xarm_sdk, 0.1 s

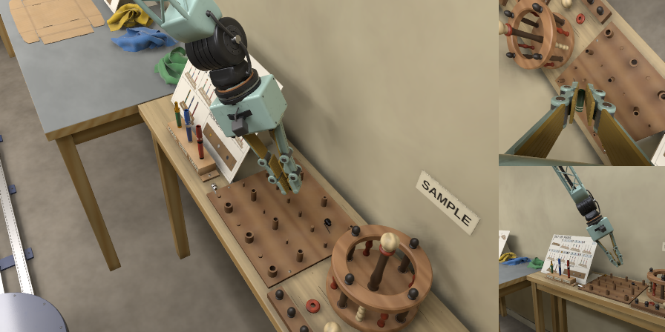R 853 -359 153, 28 -37 -88, -58 67 -47, 14. Camera 453 -894 869, 35 61 -71, 87 -49 0
arm.set_servo_cartesian([853.3, -358.9, 152.8, -152.2, -1.4, -140.0])
arm.set_gripper_position(69)

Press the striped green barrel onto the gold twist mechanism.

arm.set_servo_cartesian([848.5, -338.4, 162.7, -148.9, -3.8, -135.1])
arm.set_gripper_position(0)
